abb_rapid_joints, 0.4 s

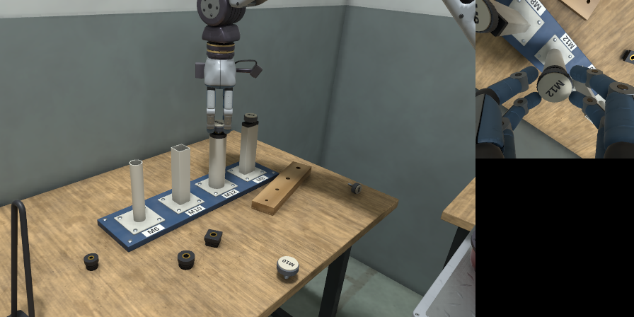R joints -10 37 85 0 59 -127, 916 107 941, -1 0 -100, -73 68 0, 37, tips 19 -27 146, 18 26 146, -18 26 146, -18 -26 146. Torso joints 357. Base. Camera 318 695 1261, 60 -67 -44, -72 -69 6
MoveAbsJ [-9.9,36.6,84.6,-0.1,59.3,-127.1], vmax, fine, tool0;
g_MoveTo 37.2;
Set_thumb [18.9,-26.8,146.4];
Set_index [18.4,26.4,146.3];
Set_middle [-18.4,26.2,146.3];
Set_ring [-18.4,-26.2,146.5];
Set_torso [356.9];
Set_base [0.0,0.0,0.0];

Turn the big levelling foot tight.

MoveAbsJ [-9.9,36.6,84.7,-0.1,59.3,-145.1], vmax, fine, tool0;
g_MoveTo 26.5;
Set_thumb [18.9,-21.8,146.4];
Set_index [18.4,20.8,146.3];
Set_middle [-18.4,23.2,146.4];
Set_ring [-18.4,-21.2,146.5];
